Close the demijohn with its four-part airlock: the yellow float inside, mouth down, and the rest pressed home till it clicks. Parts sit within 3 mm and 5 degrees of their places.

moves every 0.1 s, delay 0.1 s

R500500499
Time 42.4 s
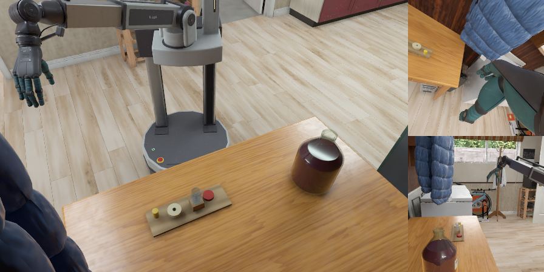C546 R376633427499600499506499400093t515490622i521603619m504605623r487605619l472601598e385592473

hold
Ri501500500r500493502l500498501
Ri502500500m501500500r500464501l501481507
Rm502500500r501442485l504457503
Ri502500500m502500500r503438464l509439482
Rr504460461l509450468
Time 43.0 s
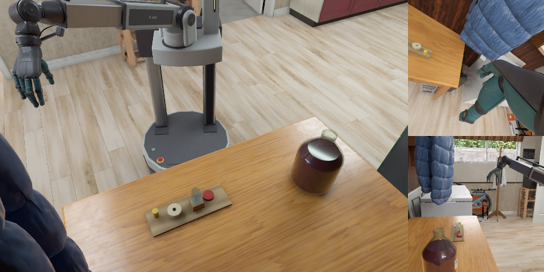C546 R376633427499600499506499400093t515490622i523603619m505605623r487572621l473583605e385592473

Rr503482471l507473470
Rr501495487l503492483
Rr500498494
R506503497t500504500i500497501m500496500l501499497
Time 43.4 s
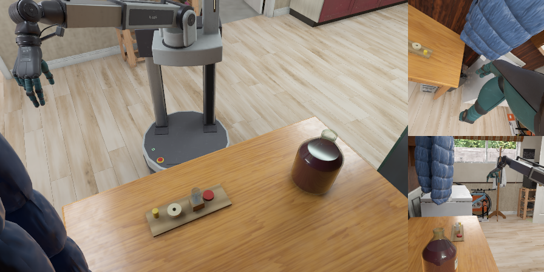C546 R376633427499600499506499400093t515490622i524603619m506605623r491532581l481533574e385592473

R513509492500499500500t500507500i500494502m500493500r500500498
R523516486500497500500t500510500i500491503m500490500
R532522481500496500500t500511500i500492502m500489500
R538526479500496500500t500511500i500491502m500489500
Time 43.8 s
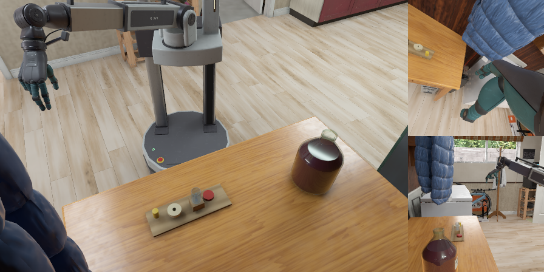C546 R381636424499600499508499400087t515497622i524598621m506599623r491531578l481532571e389595471

R540527478500495500500t500505500i500491501m500495500
R541528477500495500500t500503500m500495500
R541528476500495500500t500502500m500497500
R541529477500495500500
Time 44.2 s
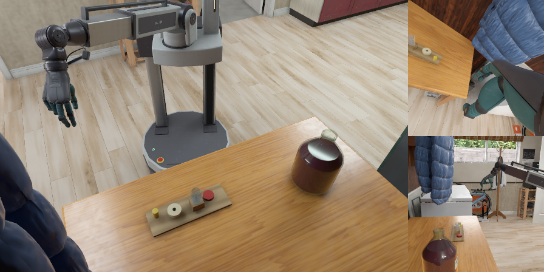C546 R398648415499600499515500401067t515506622i524587623m506589623r491531578l481532571e402605463

R541528477500495499500t500503500
R541528477500496499500i500498501m500498500
R541528477500496500500t500507500i499495501m500495500r500499497l501500497
R541528477499495500500t500501500i499500500m501500500r500500499l501500500
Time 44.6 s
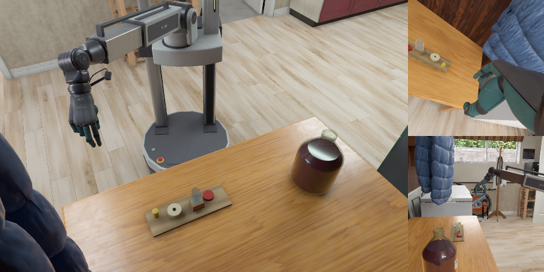C546 R416661405500600500522500402062t515509622i524586623m506586623r491531578l481532571e416616453

R540528477499495500500t500499500i500502500
R540528477500495499500m500502500r500500501
R540528477500495499500
R540528477500495500500
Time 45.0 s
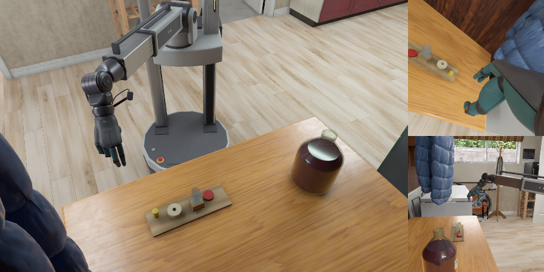C546 R435673395500600500529500404061t515510622i524586623m507586623r491531578l482532570e429626444

R540528477499496500500
R540529477499496500500
R540529478500495499500
R539529478500495499500
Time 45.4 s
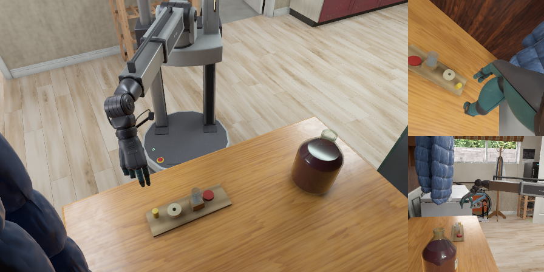C546 R452686385499600500536500407062t515509622i524586623m506586623r491531578l482532570e443637434

R537531479499495500500
R532530482499496500500
R526528485500497499500
R517523490500498499500
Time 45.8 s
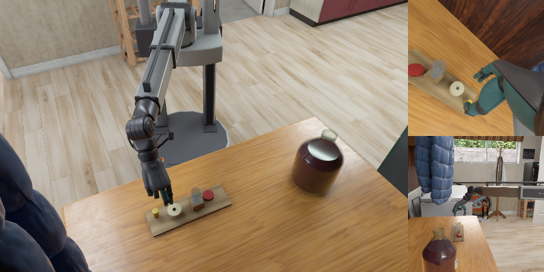C546 R469699376499600500543500410062t515509622i524586623m506586623r491531578l482532570e456648424

R509518494500498500500
R504511497
R501506499
R500503500
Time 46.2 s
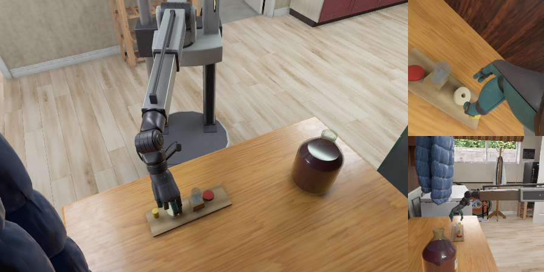C546 R474707373500600501545501411062t515509622i524586623m506586623r491531578l482532570e460655420

hold
hold
hold
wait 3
R499508501t500504500i500501500m500496500
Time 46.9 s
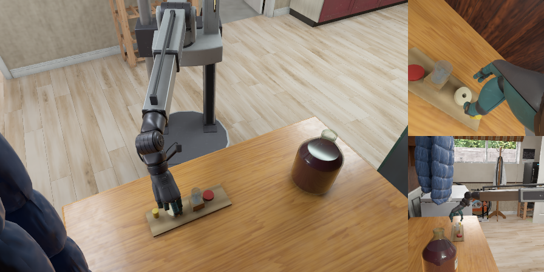C546 R474708373500600500545500411062t515509622i524586623m506586623r491531578l482532570e460656420

R499517501t500506500i500497500m500495500
R499522501t500505500i500494500
R499523501t500504500i500501500m500499500r500500499l501500500
R500519501t500498500i500503500m500499500r500500499
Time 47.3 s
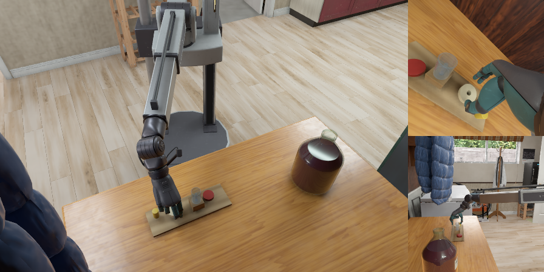C546 R474716373500600500545500411053t515514622i524582623m506581623r491531578l482532570e459661421

R500512500t499500500i500500499m500495500r500501500
R500506500t500496500i500498500r499500500
R499502500m500495500r499500500l500501501
Ri500496500m500495500r500499500
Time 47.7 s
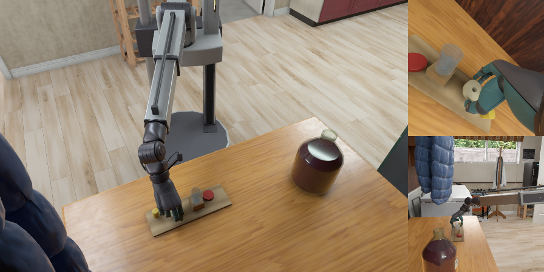C546 R474720373500600500545500411053t515512622i524584623m506577623r491532578l482532570e459667421

Ri500497500m500495500
Rm500495500
Ri500498500m500494500r500500499
Ri500498500m500495500
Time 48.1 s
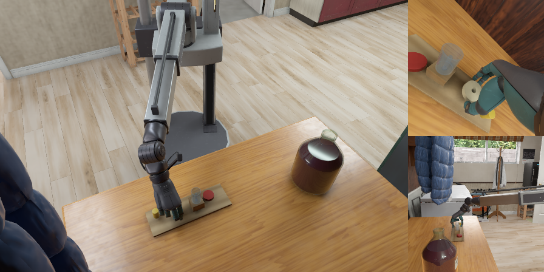C546 R474720373500600500545500411050t515511622i524581623m506571623r491531579l481532571e459667421

Ri500498500m500494500
Ri500497500m500499500
hold
Ri500496500
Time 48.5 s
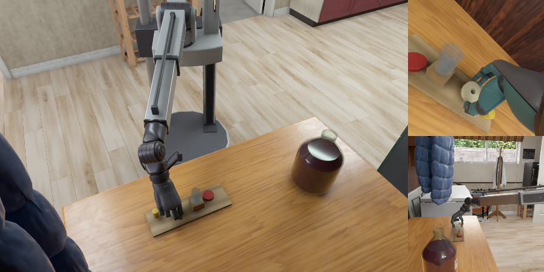C546 R474720373500600500545500411048t516510622i524578623m506568624r491531578l481532571e459667421

Ri500494500
Ri500493500
Ri500493500
Ri500493500
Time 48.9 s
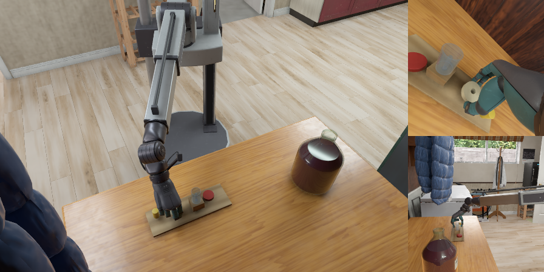C546 R474720373500600500545500411045t515510622i524571623m506569623r491531578l481532571e459667421

Ri500493500
Rt500505499i500497499m500497499l501500500
Rt500511499i499495499m500495498r500499497l501499498
Rt501516497i499493498m500493497r500499496l502499496
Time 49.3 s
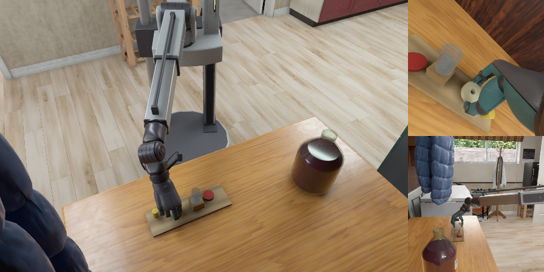C546 R474720373500600500545500411042t515511622i524568624m506567623r491531578l482532571e459667421

Rt501515498i499491498m500493498r500499496
Rt501511498i499491498r500499496l502500496
Rt500508498i499491498m500493498r500499496l502499496
Rr500499496l501499496
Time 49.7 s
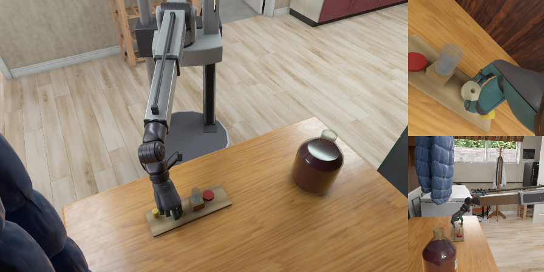C546 R474720373500600500545500411040t516513623i524569623m506568623r491530574l483531566e459667421

Rm500494498r500499496l501499496
R500498500r500499496l501499496
R500490500i498492499r500499496
R500480500r500499496l500500498
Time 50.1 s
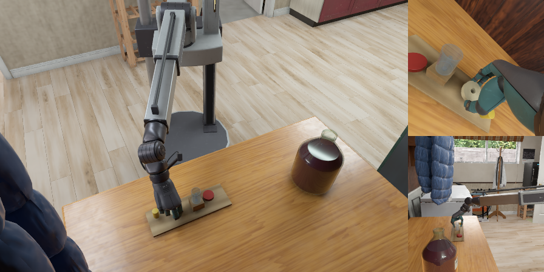C546 R474719373500600500545500411040t516513623i525569623m506568623r492529570l484530560e459666421

R500467500500499500500r500499496
R501456500
R509453502r500500497l500501499
R519455505
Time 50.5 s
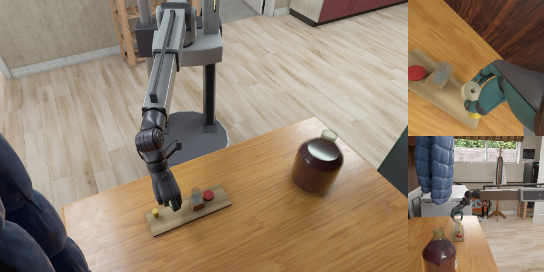C546 R475704374500600500546500411040t516513623i524570623m506568623r492528567l483530558e460655421

R530462509
R538469511t500509498i499491498m500493498r500501497
R544475512
R546478513500499499500t500511498i499490498l501500500
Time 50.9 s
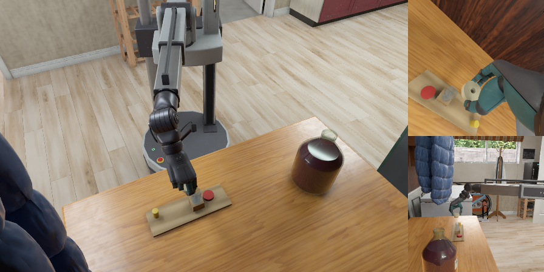C546 R489688378500600500546500411040t516513623i524569623m506568623r492528565l483531557e470640425

R546480514t500512497m500492497
R546480513t500513497
R546481513500500500500r500500498
R546481514i498489498
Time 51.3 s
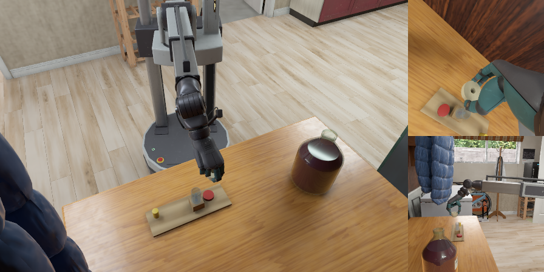C546 R510679384500600500546500411040t516513623i524569623m507568623r492529565l483531556e487632431

R546481514500499500500
R547481513
R547480513
R546480514
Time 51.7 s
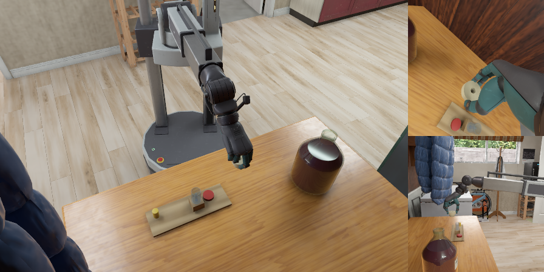C546 R531671391500600500547500412040t516513623i524569623m507568623r492528564l483531556e505625436

R546481514
R547482513
R547484513
R547486514500499499500
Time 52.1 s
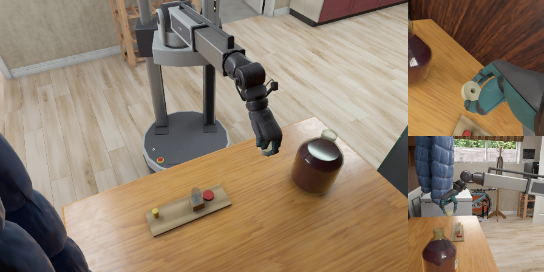C546 R552663397500600500547500412040t516513623i524569623m507568623r492528564l483531556e523618442

R548488515
R548490514
R549491514500499500500t500511498i499490498
R549493514t500513498i499489498
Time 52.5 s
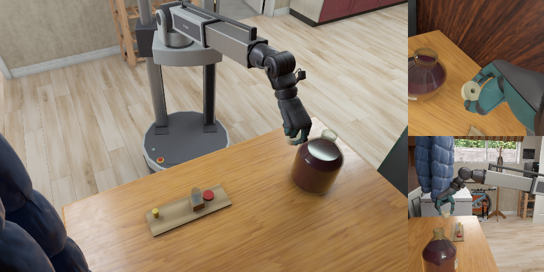C546 R573658403500600500548500412040t516513623i524569623m507568623r492528564l483531556e542613447

R548495514t500511498i499490498
R547497514t500513497
R540499512t500512498m499493498
R532500509t500510498i498492498m499494498
